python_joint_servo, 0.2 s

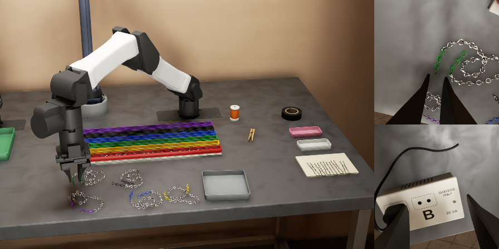R joints -2 29 71 84 86 1, 399 -297 965, -6 6 -100, 5 100 6, 75. L joints 43 53 49 70 98 51, 414 -38 874, 19 1 -98, -16 99 -2, 19. Camera 1634 78 1650, -88 12 -47, 14 99 0
right.servo_j([-0.026, 0.502, 1.234, 1.470, 1.508, 0.023])
right.gripper.move(0.075)
left.servo_j([0.742, 0.926, 0.850, 1.229, 1.710, 0.891])
left.gripper.move(0.019)

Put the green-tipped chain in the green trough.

left.servo_j([0.746, 0.937, 0.852, 1.216, 1.713, 0.898])
